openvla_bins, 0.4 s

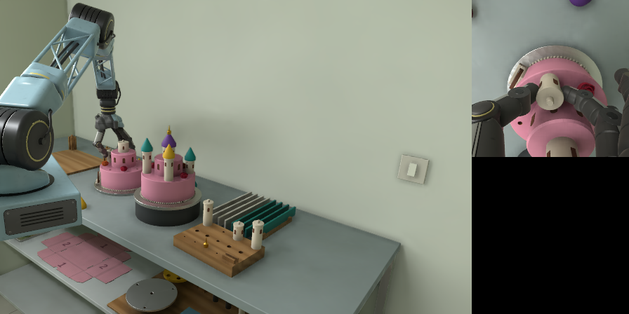R -556 -22 1718, -5 95 31, 70 -19 69, 26, tips 0 -26 175, 30 95 176, 0 23 177, -30 95 176. Base. Camera 658, 6 -95 -29

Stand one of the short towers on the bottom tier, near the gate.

128 126 127 128 128 128 47 128 119 130 128 128 128 128 142 132 128 129 128 128 128 128
